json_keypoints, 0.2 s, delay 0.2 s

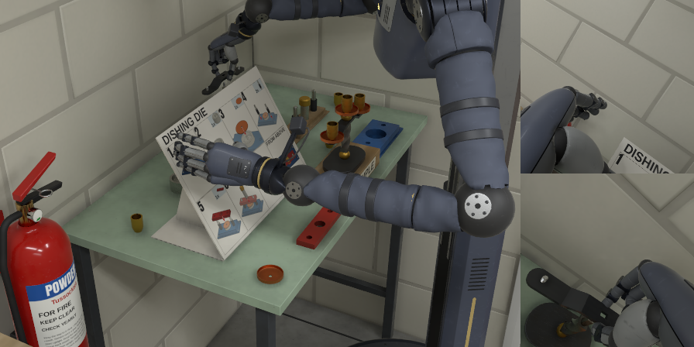R 443 -490 174, 0 -1 -100, 86 -52 0, 10, tips 15 29 124, 15 64 125, 7 45 63, -10 43 56, -22 42 51. L 476 133 303, 36 -91 -18, -90 -29 -32, 96, tips 15 12 123, 21 -106 124, 4 -106 125, -13 -107 122, -28 -104 102. Base. Camera 447 1399 989, -4 -86 -51, -100 6 -2
{"right": {"points": [442.4, -489.4, 293.6, 429.9, -482.4, 173.5, 455.3, -497.7, 173.6], "thumb": [15.3, 29.4, 124.2], "index": [15.5, 63.5, 125.4], "middle": [6.6, 44.7, 62.6], "ring": [-9.8, 43.1, 55.7], "little": [-21.8, 41.7, 50.7]}, "left": {"points": [432.9, 242.1, 325.1, 424.1, 115.5, 284.6, 528.7, 149.6, 321.3], "thumb": [15.0, 12.0, 123.1], "index": [21.1, -105.6, 124.2], "middle": [4.0, -106.2, 125.3], "ring": [-12.6, -106.9, 121.5], "little": [-28.1, -104.4, 102.2]}, "base": [0.0, 0.0, 0.000]}

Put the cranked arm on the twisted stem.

{"right": {"points": [442.5, -489.4, 283.8, 434.2, -485.4, 163.7, 451.3, -495.7, 163.9], "thumb": [17.3, 50.6, 117.1], "index": [18.4, 42.7, 117.4], "middle": [6.5, 44.5, 63.3], "ring": [-9.9, 43.4, 55.6], "little": [-21.0, 40.9, 51.5]}, "left": {"points": [432.9, 242.5, 325.1, 424.1, 115.8, 284.7, 528.7, 149.9, 321.4]}}
